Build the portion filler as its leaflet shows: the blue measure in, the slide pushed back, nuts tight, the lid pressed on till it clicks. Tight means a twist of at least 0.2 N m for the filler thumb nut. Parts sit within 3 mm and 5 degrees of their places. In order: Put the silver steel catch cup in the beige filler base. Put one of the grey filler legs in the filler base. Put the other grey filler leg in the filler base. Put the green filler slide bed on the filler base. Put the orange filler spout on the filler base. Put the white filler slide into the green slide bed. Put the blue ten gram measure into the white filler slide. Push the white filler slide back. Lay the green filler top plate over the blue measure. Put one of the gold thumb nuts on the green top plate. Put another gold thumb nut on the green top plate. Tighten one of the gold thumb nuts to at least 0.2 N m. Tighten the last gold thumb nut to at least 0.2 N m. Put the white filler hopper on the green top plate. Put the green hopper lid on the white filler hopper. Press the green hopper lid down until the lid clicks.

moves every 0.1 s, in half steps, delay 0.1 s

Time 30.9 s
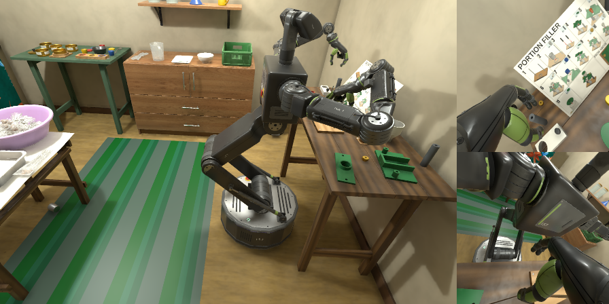C537 R627619492501600500417501556080t515499624i524594625m507594625r490540566l479539559e622599419 L675611646501600502405501532043t515482624i524425625m507424625r490460566l478461559e588599667

R509488476498498501500 L428428450
R503496491 L433434453
L448448465
L466464475
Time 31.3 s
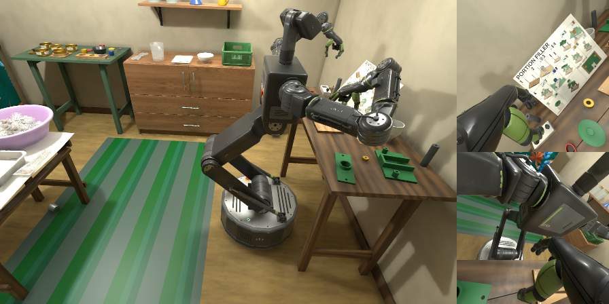C537 R628618489501600500416501555080t515499624i524594625m507594625r490540566l479539559e622598418 L661597637501600502405500531043t515482624i524425625m507424625r490460566l478461559e586598667

L482482485
L494494494
hold
hold
